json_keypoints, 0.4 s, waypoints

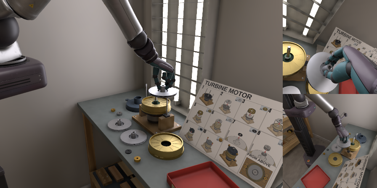R 555 -265 258, 1 1 -100, 78 -63 0, 14, tips 15 31 125, 23 59 125, 6 60 125, -10 43 56, -22 41 51. Base. Camera -192 -754 572, 72 59 -37, 63 -78 -1
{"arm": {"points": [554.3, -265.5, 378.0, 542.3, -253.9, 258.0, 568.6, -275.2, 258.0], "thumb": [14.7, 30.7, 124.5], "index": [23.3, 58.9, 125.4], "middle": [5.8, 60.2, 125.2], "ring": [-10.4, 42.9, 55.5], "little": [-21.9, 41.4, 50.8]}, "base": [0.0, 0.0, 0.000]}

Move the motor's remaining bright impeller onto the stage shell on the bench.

{"arm": {"points": [488.7, -335.6, 228.4, 482.9, -327.8, 108.4, 496.7, -342.2, 108.5], "thumb": [15.9, 44.2, 120.7], "index": [22.0, 51.6, 122.8], "middle": [5.6, 53.5, 122.3], "ring": [-10.8, 43.6, 55.3], "little": [-21.5, 41.4, 50.7]}, "base": [-0.1, 0.1, 0.000]}
